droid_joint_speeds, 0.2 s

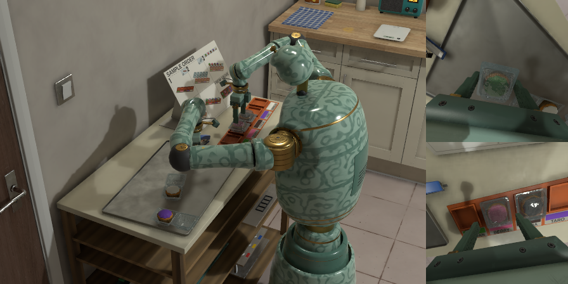R joints 129 50 -117 120 129 -92 87, 449 -224 81, 0 0 -100, 8 -100 0, 79. L joints 98 32 -83 107 127 -118 -37, 482 117 65, 0 0 -100, -48 88 0, 74. Torso joints 236. Base. Camera -431 1733 1275, 39 -76 -53, -89 -45 -1

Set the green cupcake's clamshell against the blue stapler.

[0.00, 0.00, 0.00, 0.00, 0.00, 0.00, 0.00, 0.28, 0.22, -0.33, -0.27, -0.42, -0.05, 0.32, 1.26, 0.35, 0.000, 0.000, 0.000, 0.00]
